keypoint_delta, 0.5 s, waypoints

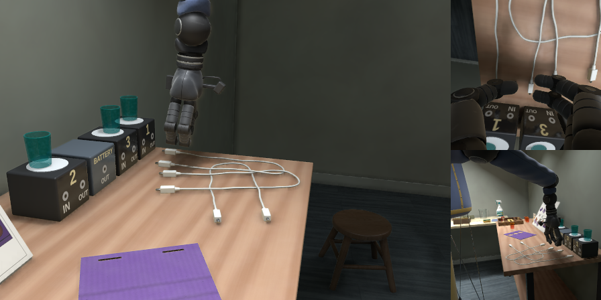R -95 304 974, -9 100 2, -15 1 -99, 26, tips 0 -25 159, 15 24 160, -15 24 160. Camera 365, 1 31 95, 100 -2 0

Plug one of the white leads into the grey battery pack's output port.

R474509489506499505505500496t500500500i500501500m500501500
